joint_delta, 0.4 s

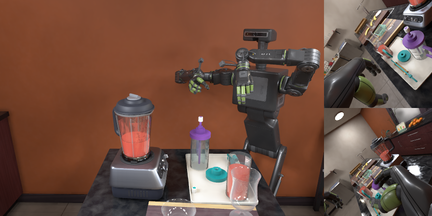R joints 77 71 -62 134 47 -39 130, 470 -128 1252, 31 92 -25, 95 -32 1, 35, tips 15 22 124, 23 72 126, 6 72 125, -10 40 66, -21 39 60. L joints 128 22 -101 98 89 -101 92, 477 98 1233, -5 12 -99, -90 -44 -1, 56, tips 15 -11 124, 24 -82 126, 6 -82 125, -10 -40 66, -21 -39 59. Torso joints 476. Base. Camera 1645 640 1604, -70 -64 -31, -67 74 -1

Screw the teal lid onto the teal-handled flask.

R501495500501497494502501t500500500i500500500m500501500r500500500l500500500 L500505500503500501499500t500500500i500500500m500501500r500500500l501500499 B511556448
